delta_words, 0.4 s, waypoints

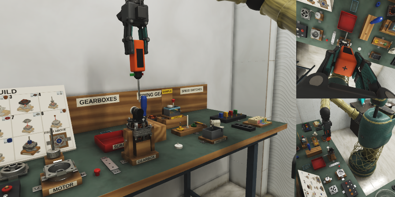R -39 -79 681, 0 100 0, 84 0 54, 42. Base. Camera 315, 0 14 99, 100 3 0

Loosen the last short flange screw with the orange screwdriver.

R right 13 down 37 away 8 tipaway 0 close 10 B500500500
